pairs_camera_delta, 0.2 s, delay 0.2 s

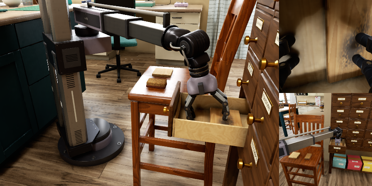R 228 75 772, 28 90 34, 93 -15 -35, 86, tips 18 -51 147, 18 51 147, -18 51 147, -18 -51 147. Camera 1069, -1 -91 -42

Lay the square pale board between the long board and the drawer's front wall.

position x=+0 y=-25 z=-12 rotation rx=+0.0 ry=+0.0 rz=-0.1 grip=-1 thumb thumb_x=+0 thumb_y=+0 thumb_z=+0 index index_x=+0 index_y=+0 index_z=+0 middle middle_x=+0 middle_y=+0 middle_z=+0 ring ring_x=+0 ring_y=+0 ring_z=+0
